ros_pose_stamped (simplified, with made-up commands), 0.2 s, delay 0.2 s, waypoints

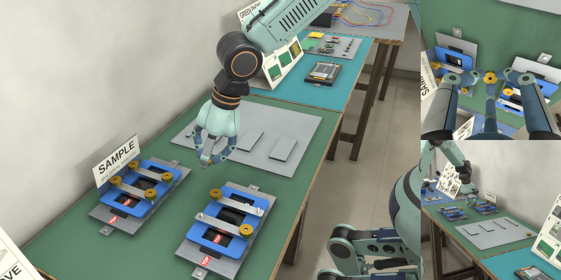R 445 268 87, 24 11 -97, -93 30 -20, 21, tips 0 -20 145, 16 8 145, -16 9 145. Base. Camera 137 805 554, 40 -73 -56, -88 -47 -2
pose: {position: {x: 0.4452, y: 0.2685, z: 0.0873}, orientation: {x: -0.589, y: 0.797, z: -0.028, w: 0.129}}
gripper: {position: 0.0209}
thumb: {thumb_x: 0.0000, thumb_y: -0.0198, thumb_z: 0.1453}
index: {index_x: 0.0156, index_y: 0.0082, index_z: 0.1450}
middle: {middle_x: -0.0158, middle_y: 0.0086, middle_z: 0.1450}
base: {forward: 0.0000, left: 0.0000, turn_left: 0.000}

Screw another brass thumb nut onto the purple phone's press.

pose: {position: {x: 0.4083, y: 0.3545, z: 0.0843}, orientation: {x: -0.831, y: 0.555, z: -0.019, w: 0.031}}
gripper: {position: 0.0067}
thumb: {thumb_x: 0.0000, thumb_y: -0.0097, thumb_z: 0.1408}
index: {index_x: 0.0018, index_y: 0.0017, index_z: 0.1385}
middle: {middle_x: -0.0027, middle_y: 0.0016, middle_z: 0.1379}
base: {forward: 0.0005, left: -0.0010, turn_left: -0.001}
